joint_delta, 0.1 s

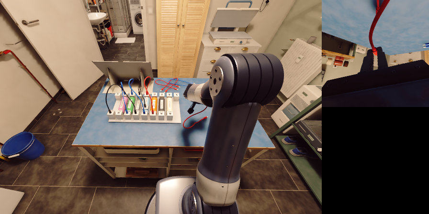R joints -2 30 99 -63 44 79, 542 -121 157, 37 -61 -70, 60 73 -32, 12. Torso joints 517. Base. Camera 20 155 692, 68 1 -74, 2 -100 0

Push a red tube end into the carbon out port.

R469468516511516413488 B500500500
